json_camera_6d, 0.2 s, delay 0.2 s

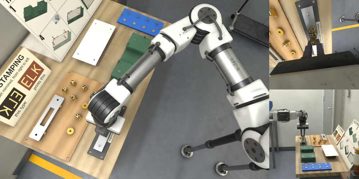R -98 134 710, -10 40 91, 93 37 -6, 15. Base. Camera 771, 10 -40 -91
{"arm": {"position": [-0.098, 0.134, 0.710], "rotation": [0.364, -0.836, 0.411, 0.926, 0.372, -0.062], "gripper": 0.015}, "base": [0.000, 0.000, 0.000]}

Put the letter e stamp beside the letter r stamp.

{"arm": {"position": [-0.098, 0.135, 0.719], "rotation": [0.367, -0.834, 0.412, 0.924, 0.376, -0.061], "gripper": 0.000}, "base": [0.000, 0.000, 0.000]}
